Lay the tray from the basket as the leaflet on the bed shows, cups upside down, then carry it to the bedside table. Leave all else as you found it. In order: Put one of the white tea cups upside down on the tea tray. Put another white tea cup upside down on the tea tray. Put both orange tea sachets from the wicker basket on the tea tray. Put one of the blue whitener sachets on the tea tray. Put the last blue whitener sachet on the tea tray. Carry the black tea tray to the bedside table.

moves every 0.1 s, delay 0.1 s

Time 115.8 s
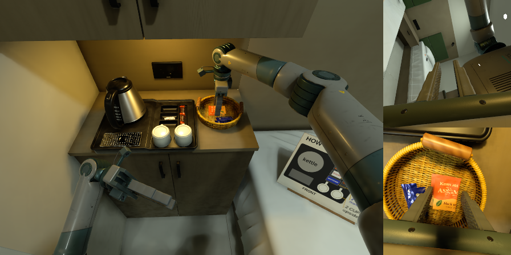C547 R531642412500600500504500600062e579566342 L488615293591489459483402490028e414654242 E498547

hold
hold
hold
hold
hold
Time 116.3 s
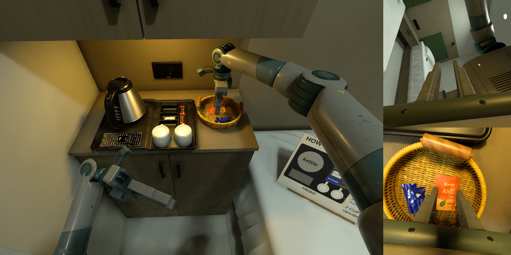C547 R531642412500600500504500600040e578566342 L488615293591489459483402490028e414654242 E498547

hold
hold
hold
hold
hold
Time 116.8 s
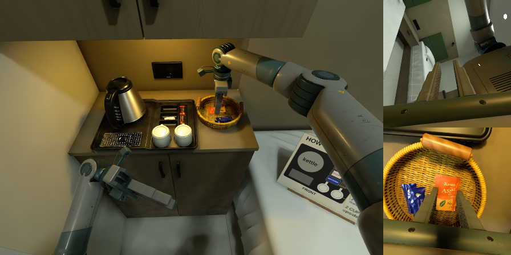C547 R531642412500600500504500600040e578566342 L488615293591489459483402490028e414654242 E498547

hold
hold
hold
hold
hold
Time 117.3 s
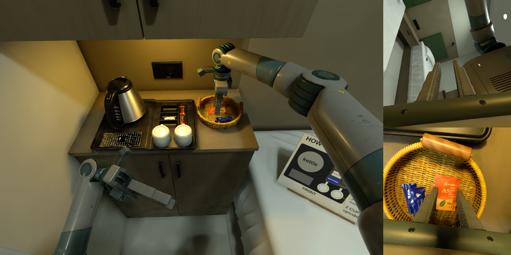C547 R531642412500600500504500600040e578566342 L488615293591489459483402490028e414654242 E498547

hold
hold
hold
hold
hold
